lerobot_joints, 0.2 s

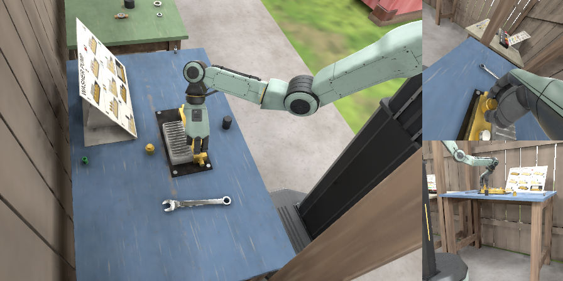R joints 37 29 60 34 -104 -110, 542 -224 930, 0 -1 -100, 22 98 -1, 25, tips 18 34 148, 31 78 150, 7 77 149, -13 50 69. Torso joints 822. Base. Camera 788 372 1817, -26 -54 -80, -95 30 11
{"j1.pos": 37.2, "j2.pos": 29.2, "j3.pos": 60.5, "j4.pos": 33.9, "j5.pos": -104.1, "j6.pos": -110.2, "grip.pos": 21, "thumb_x.pos": 18.1, "thumb_y.pos": 33.5, "thumb_z.pos": 148.3, "index_x.pos": 30.7, "index_y.pos": 77.7, "index_z.pos": 149.7, "middle_x.pos": 7.4, "middle_y.pos": 76.7, "middle_z.pos": 149.3, "ring_x.pos": -13.5, "ring_y.pos": 49.6, "ring_z.pos": 69.2, "t1.pos": 822.1, "forward.pos": 0.0, "left.pos": 0.0, "turn_left.pos": 0.0}

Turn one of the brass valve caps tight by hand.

{"j1.pos": 39.3, "j2.pos": 21.0, "j3.pos": 73.5, "j4.pos": 36.8, "j5.pos": -95.6, "j6.pos": -90.6, "grip.pos": 9, "thumb_x.pos": 20.4, "thumb_y.pos": 44.7, "thumb_z.pos": 145.7, "index_x.pos": 29.8, "index_y.pos": 72.3, "index_z.pos": 147.8, "middle_x.pos": 7.4, "middle_y.pos": 71.6, "middle_z.pos": 147.5, "ring_x.pos": -13.5, "ring_y.pos": 50.3, "ring_z.pos": 68.1, "t1.pos": 822.1, "forward.pos": 0.1, "left.pos": 0.0, "turn_left.pos": 0.0}
